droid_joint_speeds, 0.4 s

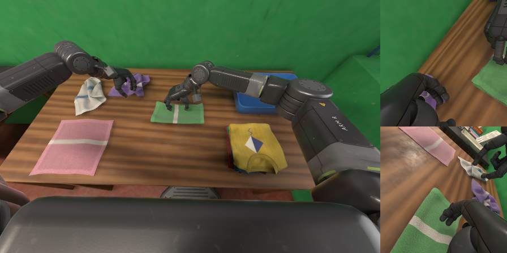R joints 77 16 -89 78 95 -51 -33, 479 70 54, 0 0 -100, 4 100 0, 59, tips 14 10 125, 24 84 125, 6 84 125, -10 40 66, -21 39 59. L joints 78 64 -77 102 77 -59 16, 507 284 130, -8 0 -100, -91 41 8, 33, tips 15 -23 124, 23 -71 125, 6 -71 125, -10 -41 66, -21 -39 60. Torso joints 291. Base. Camera 82 4 565, 50 1 -87, 2 -100 0

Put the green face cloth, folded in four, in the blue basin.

[-0.02, -0.01, 0.00, -0.02, -0.01, 0.01, -0.01, 0.38, 0.000, 0.000, 0.000, 0.000, 0.000, 0.000, 0.000, 0.000, 0.000, 0.000, 0.000, 0.000, 0.000, 0.000, 0.000, 0.00, 0.00, 0.00, 0.00, 0.00, 0.00, 0.00, 0.65, 0.000, 0.000, 0.000, 0.000, 0.000, 0.000, 0.000, 0.000, 0.000, 0.000, 0.000, 0.000, 0.000, 0.000, 0.000, 0.000, 0.000, 0.000, 0.000]
